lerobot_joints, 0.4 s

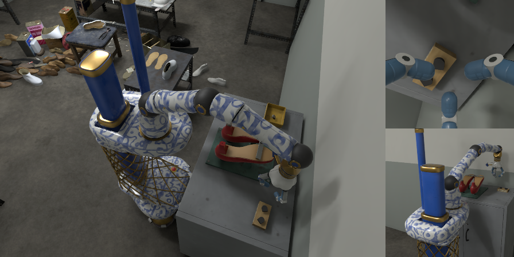R joints 15 49 -1 52 1 80 -14, 639 -158 127, -1 1 -100, 100 -4 -1, 35, tips 0 -25 132, 22 13 132, -22 12 132. Torso joints 552. Base. Camera 452 -600 986, -19 56 -81, 94 34 2
{"j1.pos": 14.9, "j2.pos": 49.2, "j3.pos": -1.2, "j4.pos": 51.9, "j5.pos": 1.1, "j6.pos": 79.7, "j7.pos": -13.7, "grip.pos": 24, "thumb_x.pos": 0.0, "thumb_y.pos": -25.4, "thumb_z.pos": 132.4, "index_x.pos": 21.7, "index_y.pos": 12.6, "index_z.pos": 132.5, "middle_x.pos": -22.1, "middle_y.pos": 12.3, "middle_z.pos": 132.2, "t1.pos": 552.1, "forward.pos": 0.0, "left.pos": 0.0, "turn_left.pos": 0.0}

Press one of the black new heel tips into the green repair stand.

{"j1.pos": 18.1, "j2.pos": 56.0, "j3.pos": -2.6, "j4.pos": 51.3, "j5.pos": 2.3, "j6.pos": 73.3, "j7.pos": -11.1, "grip.pos": 25, "thumb_x.pos": 0.0, "thumb_y.pos": -25.8, "thumb_z.pos": 132.4, "index_x.pos": 21.8, "index_y.pos": 12.6, "index_z.pos": 132.4, "middle_x.pos": -22.3, "middle_y.pos": 12.3, "middle_z.pos": 132.1, "t1.pos": 552.1, "forward.pos": 0.1, "left.pos": -0.1, "turn_left.pos": 0.0}
